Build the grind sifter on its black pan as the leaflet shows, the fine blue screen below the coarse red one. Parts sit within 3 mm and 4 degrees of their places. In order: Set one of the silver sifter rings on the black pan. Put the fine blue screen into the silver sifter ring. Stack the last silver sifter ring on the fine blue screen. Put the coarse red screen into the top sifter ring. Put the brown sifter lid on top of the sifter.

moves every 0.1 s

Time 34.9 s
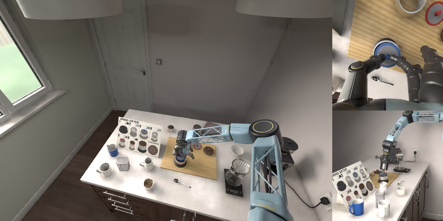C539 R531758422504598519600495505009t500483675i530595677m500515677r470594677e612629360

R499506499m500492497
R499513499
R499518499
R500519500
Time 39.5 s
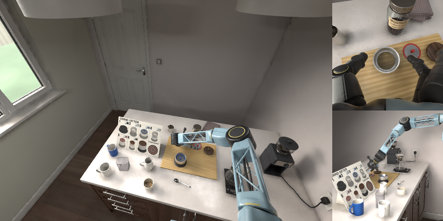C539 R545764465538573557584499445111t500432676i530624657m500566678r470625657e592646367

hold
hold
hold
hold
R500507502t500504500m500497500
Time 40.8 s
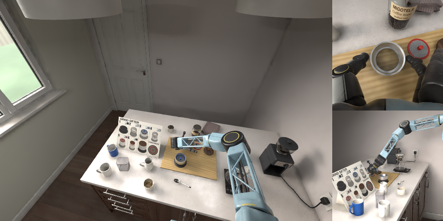C539 R545776466538572557584499445102t500436676i530622660m500562678r470625656e589656367

hold
Rt500504500i500503497m500498500
Rt500506500m500495500
Rt500505500
Ri500503497m500495500
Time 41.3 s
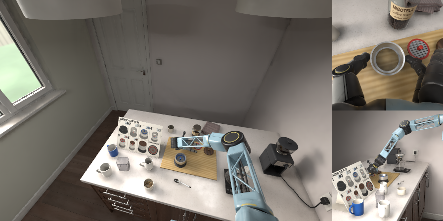C539 R545775466538572557584499446095t500440676i530622660m500558678r470625657e589656367

Rm500495500
Rt500501500m500495500
Rt500502500
Rt500503500m500499500
Rt500504500m500501500
Rt500499500m500499500
Rt500506500i500502498m500487499r500498502
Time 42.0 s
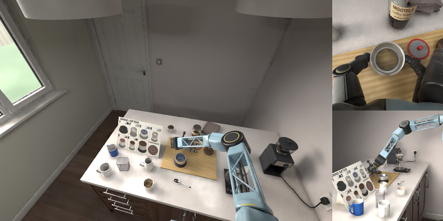C539 R545775466538572557584499446089t500443676i530621660m500555678r470625657e589656367

Rt500513499i500499501m500475497r500494505
R500498500t500518499i500495504m500471496r500492507
R500491499t500515499i500493506m500478497r500492506
R499482496t500514499i500492506m500481498r500492506
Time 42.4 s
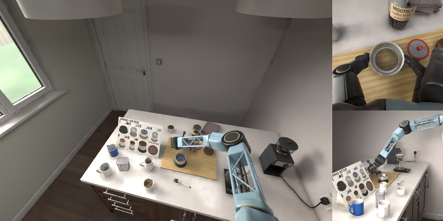C539 R545774466538572557584499446085t500443676i530616664m500551678r470618663e589655367

R497471487500496500500t500511500i500493505m500485499r500492506
R494465479500491500500t500509500i500495503m500488500r500492505
R493468471500486500500t500507500m500490500r500492505e531467493
R491475466500484500500t500506500m500491499r500493504e531471491
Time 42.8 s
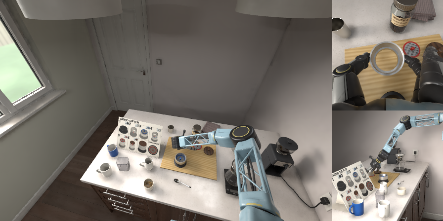C539 R543763460533572561588499453085t500443676i530606672m500552678r470609669e599643365

R491482463499483500500i500505497m500490499r500493504e531474489
R490486463499482500500t500507500i500506496m500489499r500493504
R491490464500482500500i500505497m500488499r500494503
R491494464500482501500r500495502
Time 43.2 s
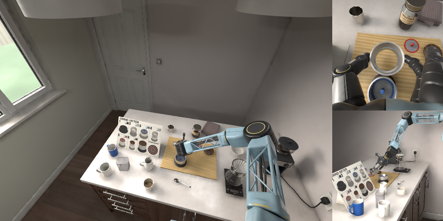C539 R538755445517572567597498477086t500443676i530607671m500552678r470601674e610632361

R490497464499482501500i500499500
R491499467499484500500i500499500m500489499r500496501
R493502474500489500500e515498492
R494503483500493501500i500496502
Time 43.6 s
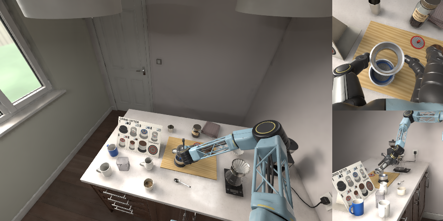C539 R534755430500572569600498502086t500443676i530607671m500552678r470595676e617629357

R497503490i500494504
R499503495
hold
Ri500499500
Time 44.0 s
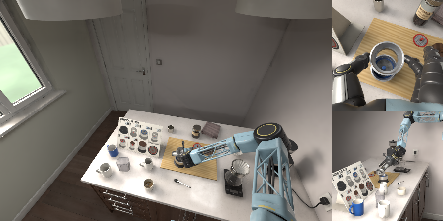C539 R533757427498572569600499504086t500443676i530601674m500552678r470594676e618631356

Ri500502499
Ri500501499
Rt500511499i500501499m500482498r500504499
Rt500520498i500503498m500470495r500505498
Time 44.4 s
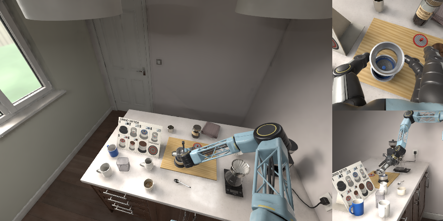C539 R533757427498572569600499504086t500443676i530602674m500552678r470594676e618631356

R500499499t500526497i500500499m500461492r500503499
R499500493i500498501r500499500
R497501487i500496502r500497501
R496502484i500494503m500463492
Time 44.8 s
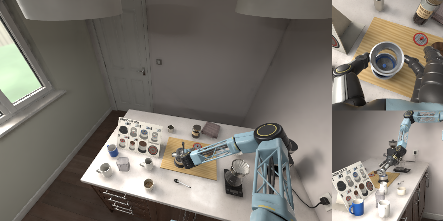C539 R532757425498573569600499504084t500443676i530602673m500550678r470597675e619631356

R496503487500500499500t500522498m500469494r500498501
R498505492t500515499m500478497r500498501
R499506497t500511499i500497501m500484498
R500506499t500508500i500497501m500488499
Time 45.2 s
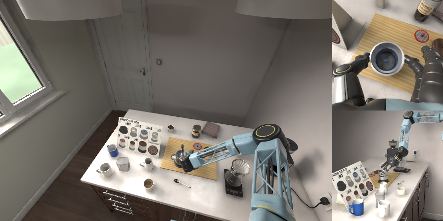C539 R531758421498572569600498504084t500444676i530596676m500551678r470595676e618633357

R500506500t500510500i500500499m500484499r500502500
R500506500t500517499i500504498m500473496r500505498
R500506500t500526497m500462492r500503499
Ri500501500m500462492r500500499
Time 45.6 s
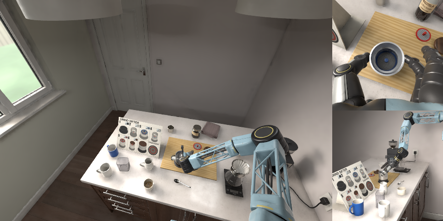C539 R531761421498573569600498504084t500443676i530597675m500551678r470597675e617635357

Ri500498501r500498501
Rr500498501
Ri500498501
R500500500t500520498m500471495
Rt500507500i500501500m500490500
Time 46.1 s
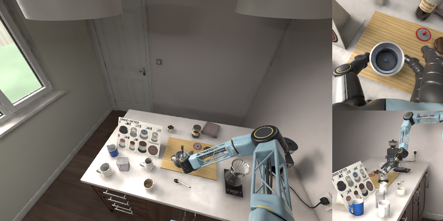C539 R531762421498573569600498504084t500444676i530596676m500551678r470596676e617636357

Rt500499500m500500501r500501499
Rm500501500
Rt500499500
Rt500499500m500500499
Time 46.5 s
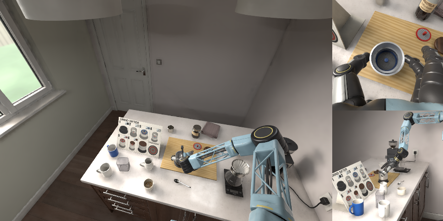C539 R531762421498572569600498504088t500442676i530597676m500554678r470596675e617636357

R500498500
R500490500t500499501
R500481500
R500477500
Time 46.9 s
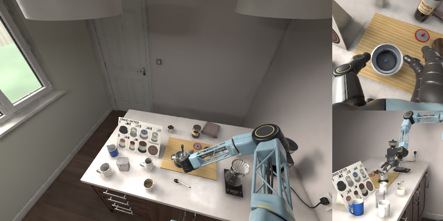C539 R531759421498572569600498504090t500441677i530597676m500554678r470596675e618632357

R500480499t500498500i500505497m500501501r500505498e505485497
R500487500t500494499i500515491m500505500r500516491
R500494500t500492499i500517490m500508500r500520488
Ri500519488m500507500r500519487
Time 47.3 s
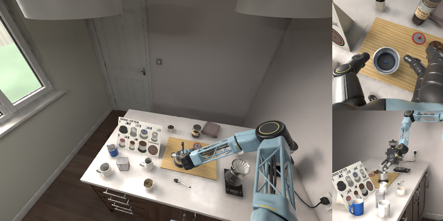C539 R531751421498572569600498504095t500438677i530605671m500556678r470606670e619627356

Ri500513490r500514490
Ri500510492
Rt500501500r500505496
R501499501t500502500i500504497m500499500
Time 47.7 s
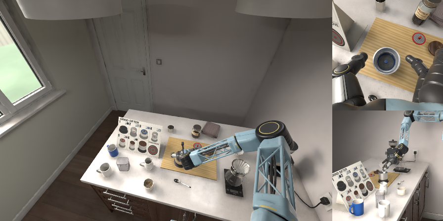C539 R531751421498573569600498504106t500432676i530624658m500562678r470623658e619627356

R506495506498499500500t500506500m500495500
R514492513495497499500t500509500m500492500
R526493523491495497500t500511500m500489500
R534497531487493496500t500510500m500489500
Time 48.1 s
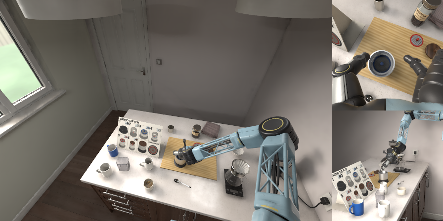C539 R537749426498577564600496508091t500440676i530624658m500554678r470624657e619618355

R534501533486492496500t500507500m500488500e482453502
R531504530486493496500t500506500m500488500e471459507
R527506525488494496500t500506500m500488500e465467510
R521505521490495497500t500508500m500488500e464475511
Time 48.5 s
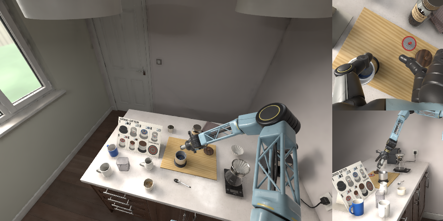C539 R550751438496588548598493519070t500447676i530624658m500540678r470625657e609602357

R516506517492496498500t500510500m500488500
R515505515493497498500t500511500m500488500e473490509
R515506514494497497500t500512500m500494500e484500507
R515507515494496497500t500512500m500495500e496509504
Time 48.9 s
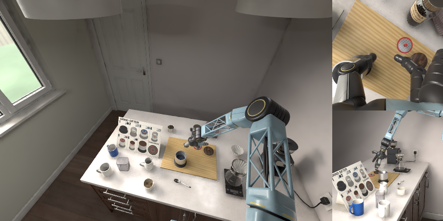C539 R557754444496592539596493526045t500459676i530624658m500527678r470625657e599598361

R516510515493496497500t500513500e508520502
R515510515493496498500t500502499m500498499e518529500
R516510515493496498500t500506498i500499501m500489497r500497502e524536498
R516511515493496498500t500503500i500501499m500499500r500500499
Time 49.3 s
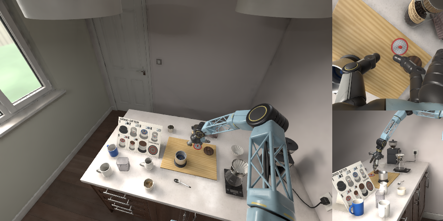C539 R563758451498596529595493532033t500467676i530624658m500523677r470624658e605609361

R520516519491495497500t500505500r500501499
R523521525490494496500
R522521522491495497500t500504499i500500499m500495498r500500501
R516517515495497499500t500502500i500502498m500501500r500500501
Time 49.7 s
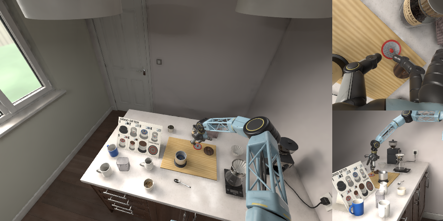C539 R572765458500599516592494539029t500472676i530623658m500523678r470625656e607629362

R510510508i500503497
R504506504500499499500
R501502502r500501499
hold
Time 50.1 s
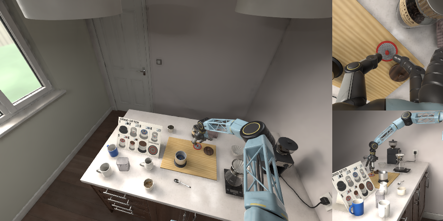C539 R575769461500599513591495541027t500473676i530622659m500524678r470623659e606634363

hold
hold
R500501500i500503498
R500507500t500503500m500498500
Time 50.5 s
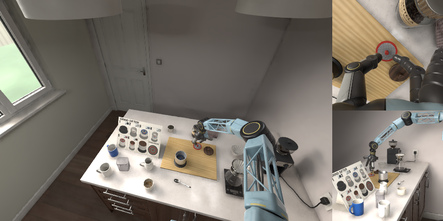C539 R575769461500599513591494541027t500473676i530622659m500524678r470623659e606634363

R500512500t500504499i500501499m500494498r500501499
R500516500t500501500i500501499m500499500r500502498
R500517500t500501500m500498500
R500515499t500506498i500496503m500492497r500499500
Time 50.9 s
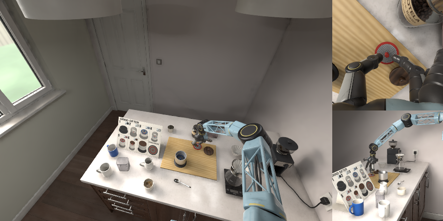C539 R575775461500599513591494541022t500475675i530624657m500521677r470622659e605639363

R500510499t500500501i500501500m500500501r500502498
R500505499t500502500i500501500m500497500
Rt500498501i500503498m500505502
R501501500r500505496
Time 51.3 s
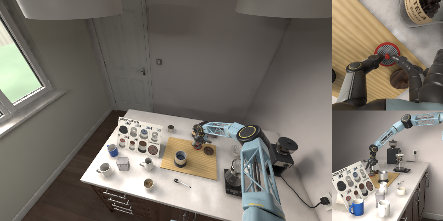C539 R575778461500599513591494541017t500478675i530625657m500518677r470620661e604641363

Rt500498501r500505496
Rt500500501m500499501r500503497
Rt500504500m500496500
Rt500504500m500495500
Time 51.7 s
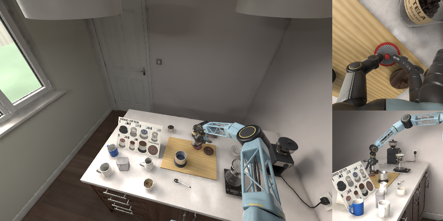C539 R575778461500599513591495541019t500478676i530625657m500520678r470622659e604641363

Rt500505500m500495500
Rt500504500m500496500
Rt500503499m500495498
Rt500509496i500497503m500484493r500500499
Rt500516493i500492506m500474487r500496503
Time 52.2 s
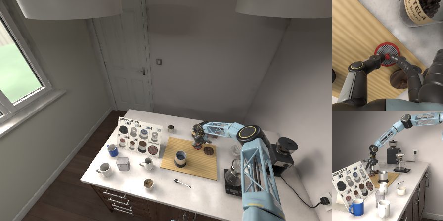C539 R575778461500599513591494541010t500482675i530624657m500515678r470620661e604641363

R500499500t500514494i500492507m500477489r500493505
R499492499t500509497i500492506m500484494r500494505
R498482498t500505499i500492506m500491497r500496503
R493470493500501500500i500492506m500492497r500498501
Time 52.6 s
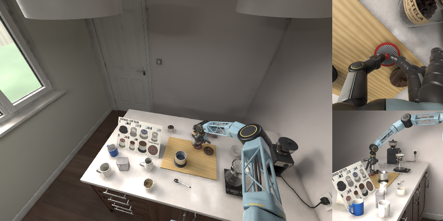C539 R575776461500599513591494541008t500483675i530615665m500514677r470610669e605638363

R486462488500502500500i500492505
R478461480500504500500t500506498i500492505e501454499
R472465475499506500500t500507497m500490496r500496502e495453499
R467471471499507500500t500508497i500494503m500489496r500495503
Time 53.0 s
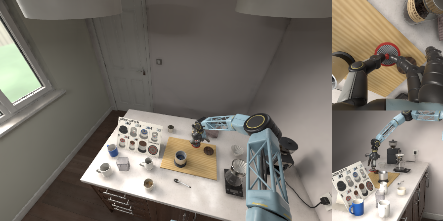C539 R567759453501599514593494536009t500482676i530605672m500514678r470607670e606619362

R465477469499507500500t500509496m500488495r500494503
R463482467499507500500i500495502m500486494r500495503
R462485466499507500500t500510496i500495502m500485494r500496502
R461489465499508500500i500495502r500496502
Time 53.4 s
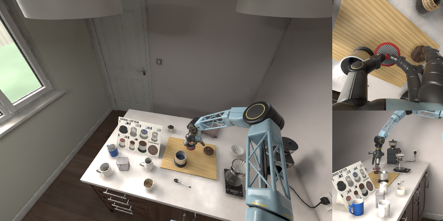C539 R551751440503599514596494526008t500482675i530599674m500514677r470601674e599604362

R461491466499508500500t500511496i500496502m500484494r500498501
R463495466499507500500r500498501
R466498469499506500500r500498501
R474501477499505500500t500510496m500485494
